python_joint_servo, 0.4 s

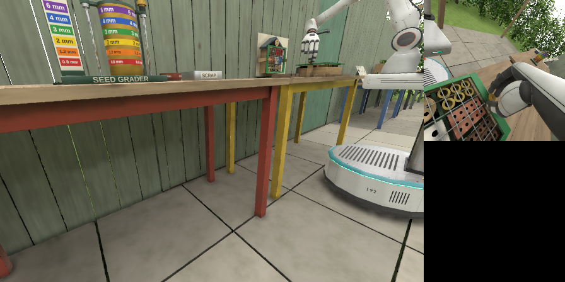R joints 3 19 96 3 104 -158, 525 97 920, -2 5 -100, -39 92 5, 21, tips 21 45 177, 34 87 178, 9 87 179, -14 57 93, -30 55 84. Torso joints 399. Base. Camera -27 1587 807, 70 -63 -33, -67 -74 -2
arm.servo_j([0.056, 0.328, 1.677, 0.050, 1.811, -2.756])
arm.gripper.move(0.021)
arm.move_thumb(0.021, 0.045, 0.177)
arm.move_index(0.034, 0.087, 0.178)
arm.move_middle(0.009, 0.087, 0.179)
arm.move_ring(-0.014, 0.057, 0.093)
arm.move_little(-0.030, 0.055, 0.084)
torso.move(0.399)
base.move(0.000, 0.000, 0.000)

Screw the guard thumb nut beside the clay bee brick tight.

arm.gripper.move(0.005)
arm.move_thumb(0.022, 0.051, 0.175)
arm.move_index(0.034, 0.083, 0.178)
arm.move_middle(0.009, 0.083, 0.177)
arm.move_ring(-0.014, 0.057, 0.091)
arm.move_little(-0.030, 0.056, 0.083)
